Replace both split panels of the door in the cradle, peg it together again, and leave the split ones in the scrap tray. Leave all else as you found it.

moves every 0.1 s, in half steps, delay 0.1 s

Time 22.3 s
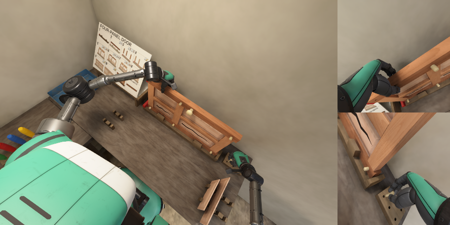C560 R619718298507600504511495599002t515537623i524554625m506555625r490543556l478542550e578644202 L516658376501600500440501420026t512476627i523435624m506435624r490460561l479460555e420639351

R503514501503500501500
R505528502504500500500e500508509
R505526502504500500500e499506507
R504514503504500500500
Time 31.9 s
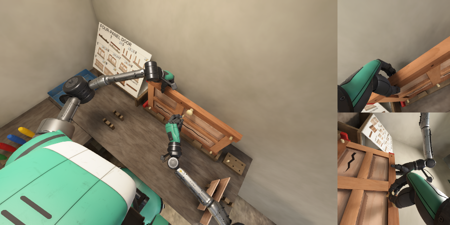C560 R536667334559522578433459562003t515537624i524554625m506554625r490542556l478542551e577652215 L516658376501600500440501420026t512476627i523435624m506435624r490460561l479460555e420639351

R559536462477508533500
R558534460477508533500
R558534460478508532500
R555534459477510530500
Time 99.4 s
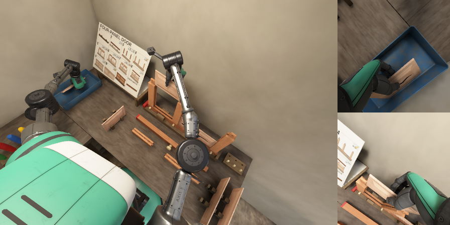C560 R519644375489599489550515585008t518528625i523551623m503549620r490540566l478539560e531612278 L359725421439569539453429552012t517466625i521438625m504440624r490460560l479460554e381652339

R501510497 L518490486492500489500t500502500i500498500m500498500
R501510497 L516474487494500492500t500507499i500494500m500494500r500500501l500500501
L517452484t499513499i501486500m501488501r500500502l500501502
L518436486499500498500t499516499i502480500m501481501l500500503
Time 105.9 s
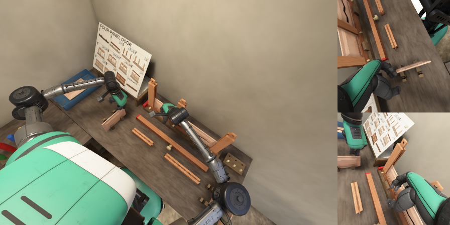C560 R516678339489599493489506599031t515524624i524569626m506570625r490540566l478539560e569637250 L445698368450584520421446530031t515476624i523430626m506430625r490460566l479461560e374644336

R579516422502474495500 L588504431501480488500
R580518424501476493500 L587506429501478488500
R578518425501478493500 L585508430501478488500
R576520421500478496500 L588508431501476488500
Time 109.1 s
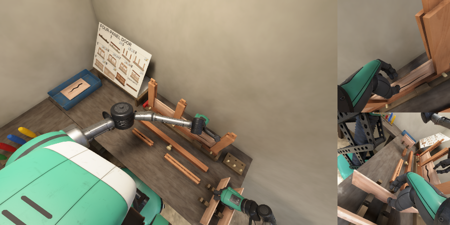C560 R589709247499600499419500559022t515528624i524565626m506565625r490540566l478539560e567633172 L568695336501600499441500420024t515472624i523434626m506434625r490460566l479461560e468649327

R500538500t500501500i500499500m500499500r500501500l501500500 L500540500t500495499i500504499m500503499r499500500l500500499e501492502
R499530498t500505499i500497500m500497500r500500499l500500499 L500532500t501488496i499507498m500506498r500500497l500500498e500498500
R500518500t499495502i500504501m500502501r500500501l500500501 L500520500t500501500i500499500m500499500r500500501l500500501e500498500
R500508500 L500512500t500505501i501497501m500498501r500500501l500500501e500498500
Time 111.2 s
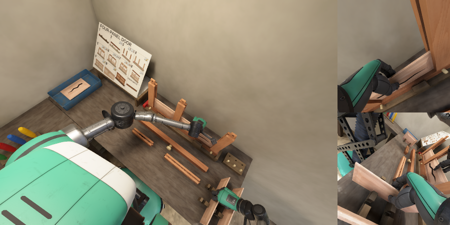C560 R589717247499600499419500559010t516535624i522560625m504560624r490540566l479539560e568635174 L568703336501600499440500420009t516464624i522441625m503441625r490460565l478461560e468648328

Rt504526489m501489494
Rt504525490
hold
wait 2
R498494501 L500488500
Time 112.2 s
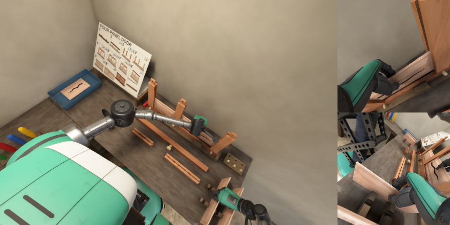C560 R589715247499600499419500558009t516537624i521560625m504560623r490540567l479539560e568635173 L568696336501600499440500420009t516464625i522441625m503441625r490460566l478461560e468646329

R498462501 L498408501e498436508
R500452500 L498408501e502444504
R497448499 L497410499e500446500
R498452501 L497410499e503440496
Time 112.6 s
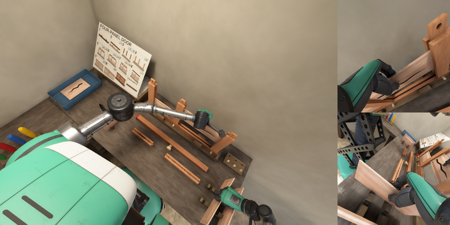C560 R589707247499600499419500559008t517537624i521561625m504560623r490540567l479539560e567633172 L568678336501600499440500420009t516464625i522441625m503441625r490460566l478461560e468635330

R499464498 L497408499e499442494
R499482498 L497412499e502442490
R500492500 L500410500e501442486
L498410501e502450483
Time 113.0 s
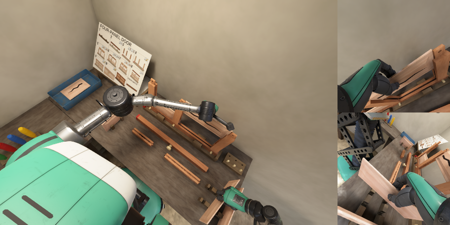C560 R589701246499600499419500559008t518537624i521561625m504559623r490540567l479539560e566632170 L568660336501600499440500420008t516464625i522441625m503441625r490460566l478461560e468623329

L497408499e500446479
R497498499 L497410499501498497500e501444477
L497418499e505456475
L497434499e507470478
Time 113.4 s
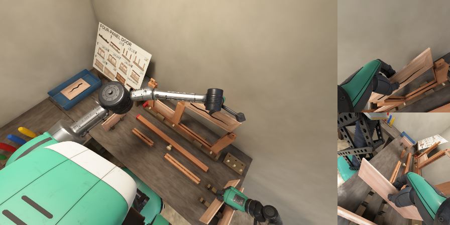C560 R589701247499600499419500559008t518537624i521561625m504559623r490540567l479539560e566632170 L568641336501600500441501419008t517464624i522440625m503442624r490460566l478461560e468612325

L497454499t501475489i499512496m501510495e505480484
L500476500
hold
L497496499t500476490
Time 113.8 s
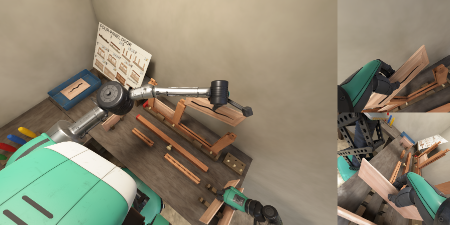C560 R589701247499600499419500559008t518537624i521561625m504559623r490540567l479539560e566632170 L568633336501600500441501419008t519463624i521439625m503442624r490460566l478461560e469607321

hold
hold
L498498501
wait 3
R500482509500506500500 L485498485
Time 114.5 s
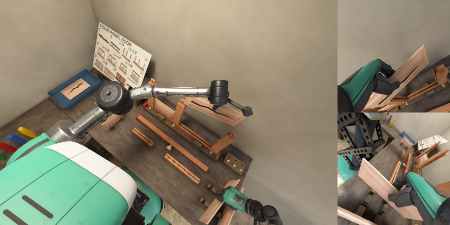C560 R589701247499600499419500559008t518537624i521561625m504559623r490540567l479539560e566632170 L568633336501600500441501419008t518463624i521439625m502442624r490460566l478461560e469607321

R502464521498512501500 L472496469e476486519
R504442534498522501500 L453498464499504503500e462484531
R506428545496530502500 L437504468498506505500e449488541
R506416554496534500500 L417516492499512507500e433500558
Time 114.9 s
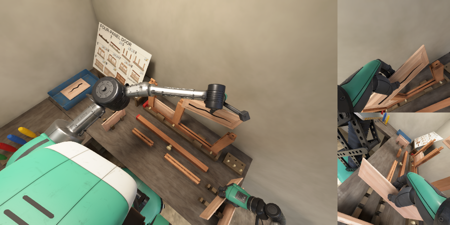C560 R590695250498600498424500566008t518537624i521561625m504559623r490540567l479539560e566632171 L563633331501600500440500420008t518463624i521439625m502442624r490460566l478461560e465605325

R504414559494536501500 L402524520498518510500e414512568
R504412563496536502500 L395528537498522513500e410520566
R502414564496536502500 L395530540497522515500e407522556
R501418565496536500500 L395530537499522514500e407524547
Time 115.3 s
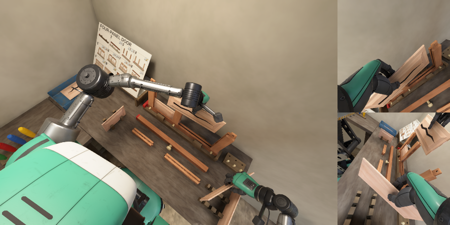C560 R592677262497600494444503582008t518537624i521561625m504559623r490540567l479539560e569632175 L544638333495600500432496427008t518463624i521439625m502442624r490460566l478461560e448607338

R499422566496538500500 L396530535499522514500e405526539
R496424570497538499500 L396528535498522513500e403526531
R494426574499536498500 L395528537498522513500e401526523
R487430582498536496500e521486561 L394530538499522514500e401528514
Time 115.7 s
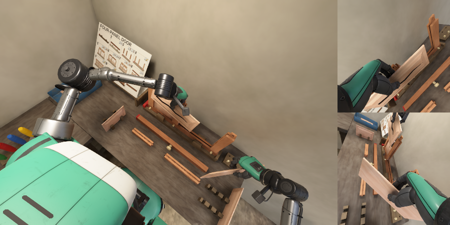C560 R592661277495600492468506594008t518537624i521561625m504559623r490540567l479539560e574633184 L522644341486599500422489439008t518463624i521439625m502442624r490460566l478461560e428612347

R480436585498536496500 L395532537497522515500e404530508
R471442586500536496500 L398532538496522514500e407528500
R461448584501536497500 L398530538498522513500
R451450583503536496500 L398530538499522514500
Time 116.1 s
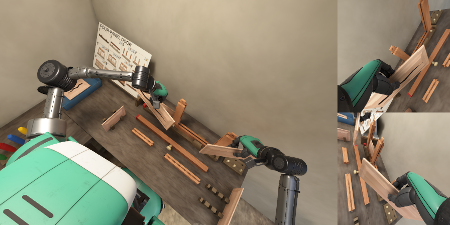C560 R588648294496600492494508599008t518537624i521561625m504559623r490540567l479539560e578630198 L499651349477597502414481452008t518463624i521439625m502442624r490460566l478461560e407618349

R446454581503536496500 L398530538499522514500
R439460578503534496500 L399530540498520513500
R435462578503534496500 L399530540498520513500
R429464576503532496500e487464577 L401532539496522514500
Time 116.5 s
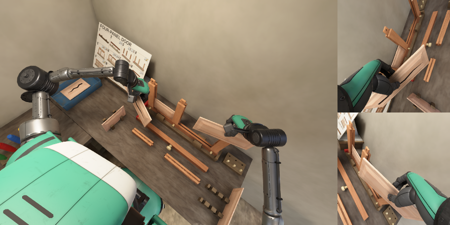C560 R577639312497600494520506598008t518537624i521562625m504559623r490540567l479539560e579625214 L478658357469595505410473466008t518463624i521439625m502442624r490460566l478461560e389624345

R433470574503530496500 L402532541497522515500
R458482574504526498500 L401532544499522514500
R487496573504518498500 L401534544499522514500
R509506556 L404534544496524514500
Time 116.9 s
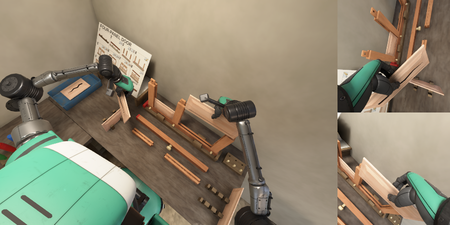C560 R565633328499600496540504591008t519537624i521562625m504559623r490540567l479539560e575618231 L456665366461592509409463481008t518463624i521439625m502442624r490460566l478461560e374629337

R517508536 L405532543496524514500
R515506515 L405532543497524515500
L404532544497524515500
L404534546497526515500
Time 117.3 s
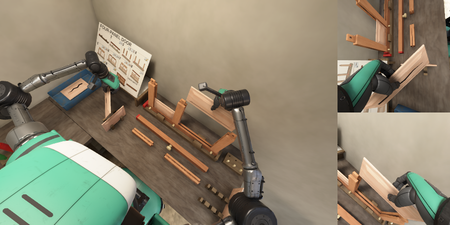C560 R567634337499600497544503590008t519537624i521562625m504559623r490540567l479539560e573618239 L436672376454588514411454498008t518463624i521439625m502442624r490460566l478461560e365631330

L405536548497526515500
L406536550497526515500
L407536551494526514500
L407534551494526514500
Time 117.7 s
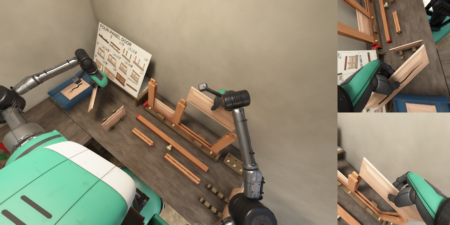C560 R567634337499600497543503590008t519537624i521562625m504559623r490540567l479539560e573618238 L415680387448583520418445515008t518463624i521439625m502442624r490460566l478461560e362632326

L409536551495528516500
L409536551495528516500
L410534552497528515500
L409534555497528515500
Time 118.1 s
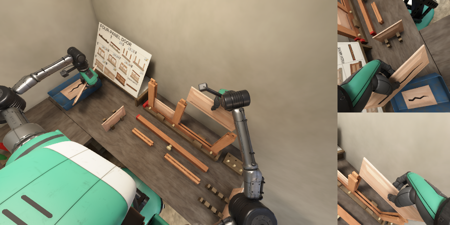C560 R567634337499600497543503590008t519537624i521562625m504559623r490540567l479539560e573618238 L395688398444579527429438533008t518463624i521439625m502442624r490460566l478461560e362633327

L409536555495530516500
L411536554495530516500
L411536554495528516500e527502529
L417536553497524515500
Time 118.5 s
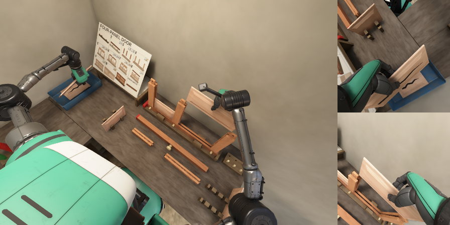C560 R567634337499600497543503590008t519537624i521562625m504559623r490540567l479539560e573618238 L376696410443574535444433549008t518463624i521439625m502442624r490460566l478461560e366635331

L425530551499518512500
L444528539499510507500
L465518528501504502500
L485508515
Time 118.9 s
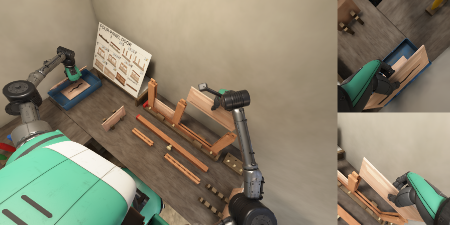C560 R567634337499600497543503590008t519537624i521562625m504559623r490540567l479539560e573618238 L360704420442570541456431557008t518463624i521439625m502442624r490460566l478461560e374636337

hold
hold
hold
hold
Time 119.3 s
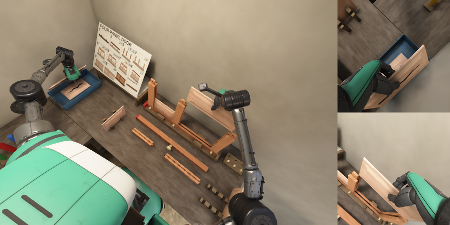C560 R567634337499600497543503590008t519537624i521562625m504559623r490540567l479539560e573618238 L358705422442570541456431557008t518463624i521439625m502442624r490460566l478461560e376637339

hold
hold
hold
R499498498500502500500
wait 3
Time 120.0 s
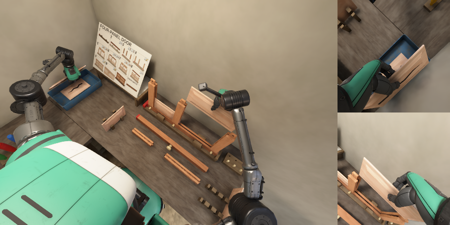C560 R567634337499600497544503590008t519537624i521562625m504559623r490540567l479539560e573618238 L358705422442570541456430557008t518463624i521439625m502442624r490460566l478461560e376637339

R504494495503496505500 L503514496501502502500
R505492493505492509500 L502532495502502504500
R505502493506494506500 L502548495
R504512495 L501554497
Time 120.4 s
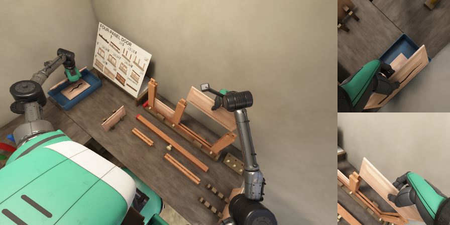C560 R567634336496600499542503591008t519537624i521562625m504558623r490540567l479539560e574619237 L358708422442569542458430557008t518463624i521439625m502442624r490460566l478461560e376638339

R506514494501500502500 L500552500
R508510494 L500544500
R506510494 L502532499
R501514497499500498500 L501522497
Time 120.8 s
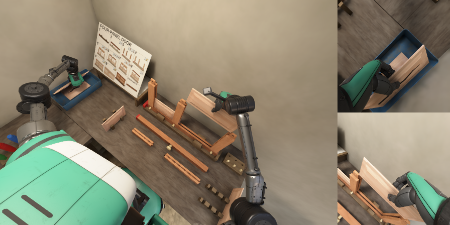C560 R568637336494600500541502591008t519537624i521562625m504558623r490540567l479539560e575621235 L358719422441569542458429557008t518463624i521439625m502442624r490460566l478461560e380643340

R496520500495500496500 L502510499
R492522502495500496500
R493520504497500495500e499500503 L500498500
R495514503498500496500e499498503
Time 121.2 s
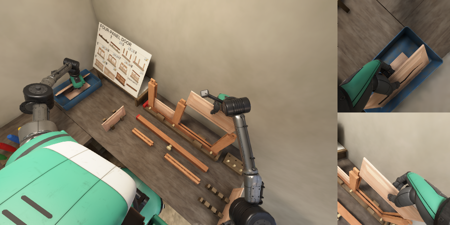C560 R568641336496600498541503591008t519537624i521562625m504558623r490540567l479539560e575622235 L358723422441569542458429557008t518463624i521439625m502442624r490460566l478461560e381644341

R498506501e499500503
Re499498503
hold
hold
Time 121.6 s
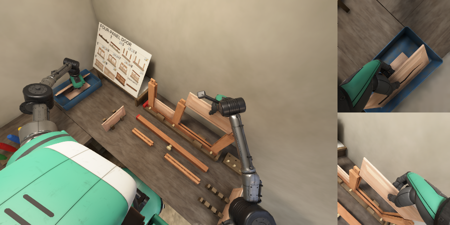C560 R568643336498600497541504591008t519537624i521562625m504558623r490540567l479539560e575622236 L358723422441569542458429557008t518463624i521439625m502442624r490460566l478461560e381644341

hold
hold
R499500498 L501500497t500488496i500507498m501505498
R499502498501502497500 L503502496499500498500t499500500i500501500m500501500
R499504498 L508502494495500496500t500501500i500499500m500499500
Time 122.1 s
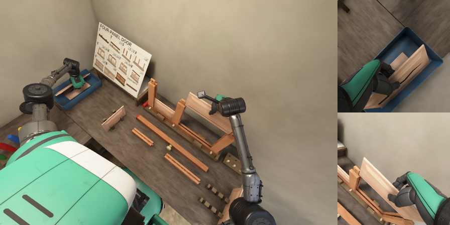C560 R568643336498600497541503591008t519537624i521562625m504558623r490540567l479539560e575622236 L358723422441569542458430557009t519464624i521439625m503442624r490460566l478461560e381644341

R499506498500500500500 L515502490494500494500t500501500i500498500m500499500
R499508498 L518502486496500493500t500501499i500498499m500498499
R499508498 L518500486496500493500t500502499i499498499m499498499
R499504498 L518488486494500494500t499510500i500492500m500490500
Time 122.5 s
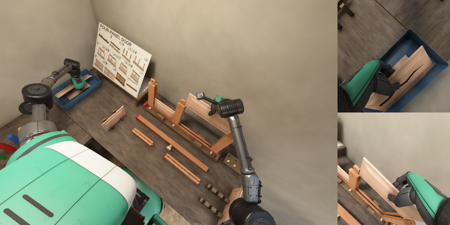C560 R567645336498600497541503591008t519537624i521562625m504558623r490540567l479539560e575623235 L361724419445573540455433559013t519465624i521435625m502439625r490460566l478461560e380644340

L516470487495500496500t498516500i501485500m500483500
L516448487t497517500i503480499m504477499
L515438485t498512500i503484498m504487500e468468483
L512446489i502497500m503498501
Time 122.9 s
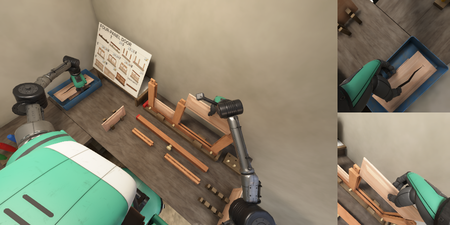C560 R567646336499600497541503591008t519537624i521562625m504558623r490540567l479539560e575623235 L365716417447575538453436561049t516482624i523417625m504418624r490460566l478461560e376641338

L509462491i500506501
R500498500 L505480497
hold
Lm501501500
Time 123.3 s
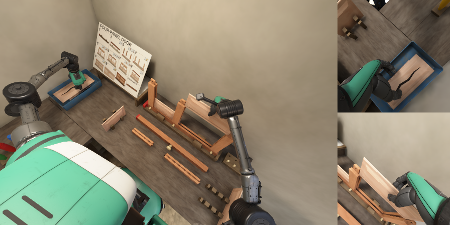C560 R568646336499600497541503591008t519537624i521562625m504558623r490540567l479539560e575623235 L367709415446575538453436561051t515486624i524420625m506420625r490460566l478461560e372637336

hold
R499500498
R499516498
R500538500
R500564500
